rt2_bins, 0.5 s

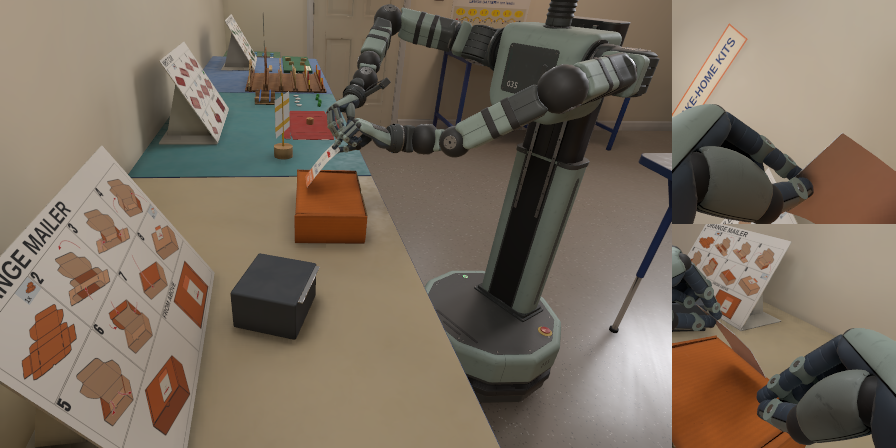R 594 -167 966, 25 62 -74, 96 -10 25, 0, tips 13 37 103, 19 44 106, 4 41 105, -10 42 102. L 683 -65 976, 74 -34 -58, -52 25 -82, 0, tips 14 -34 104, 14 -43 105, 5 -37 56, -8 -35 49. Base. Camera 1216 713 1318, -49 -71 -50, -84 55 4

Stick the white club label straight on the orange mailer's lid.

0 128 128 128 128 128 128 255 128 128 128 128 128 128 128 128 128 128 128 128 111 135 85 128 128 128 255 128 128 128 128 128 128 128 128 128 128 128 128 128 128 128
